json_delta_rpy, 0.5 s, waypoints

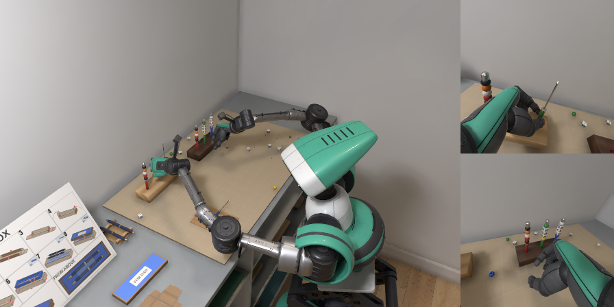R 586 -318 112, 39 27 -88, 57 -82 0, 12, tips 15 28 124, 16 65 125, 6 43 74, -10 40 66, -21 39 60. L 749 -153 94, 10 -76 -64, -99 -16 3, 0, tips 15 -38 124, 17 -57 126, 6 -45 63, -10 -43 55, -22 -42 51. Base. Camera 158 1044 1092, 21 -78 -58, -97 -26 1

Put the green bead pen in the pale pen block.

{"right": {"position": {"x": -0.2, "y": -0.1, "z": 0.2}, "thumb": {"thumb_x": 0.1, "thumb_y": 0.0, "thumb_z": 0.0}, "index": {"index_x": -0.1, "index_y": 0.4, "index_z": 0.1}, "middle": {"middle_x": 0.0, "middle_y": 0.0, "middle_z": 0.3}, "ring": {"ring_x": -0.4, "ring_y": -0.1, "ring_z": -0.1}, "little": {"little_x": 0.8, "little_y": -0.3, "little_z": -0.2}}, "left": {"position": {"x": 0.1, "y": 0.6, "z": -30.1}, "thumb": {"thumb_x": 3.2, "thumb_y": -15.1, "thumb_z": -5.1}, "index": {"index_x": 1.9, "index_y": 15.9, "index_z": -6.0}, "middle": {"middle_x": 0.0, "middle_y": -0.2, "middle_z": 0.7}, "ring": {"ring_x": -0.1, "ring_y": -0.2, "ring_z": -0.3}, "little": {"little_x": 0.4, "little_y": 0.0, "little_z": 0.0}}}
